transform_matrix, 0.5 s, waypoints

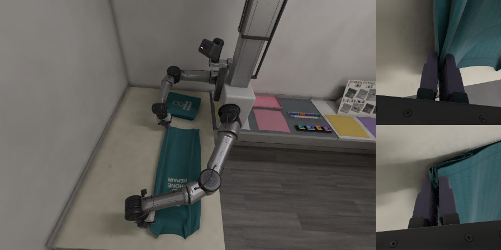R 425 96 44, -31 0 -95, -95 0 31, 7. L 421 707 44, -31 0 -95, -95 -1 31, 7. Base. Camera 297 921 935, -1 -69 -72, -100 -5 7
right matrix: 0.003 -0.951 -0.310 0.425 -1.000 -0.002 -0.002 0.096 0.001 0.310 -0.951 0.044; gripper: 0.007
left matrix: 0.008 -0.950 -0.313 0.421 -1.000 -0.008 -0.002 0.707 -0.001 0.313 -0.950 0.044; gripper: 0.007
base: 0.000 0.000 0.000

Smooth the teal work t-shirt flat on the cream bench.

right matrix: -0.007 -0.940 -0.341 0.446 -1.000 0.005 0.006 0.095 -0.004 0.341 -0.940 0.031; gripper: 0.006
left matrix: 0.002 -0.940 -0.342 0.443 -1.000 -0.003 0.001 0.706 -0.002 0.342 -0.940 0.032
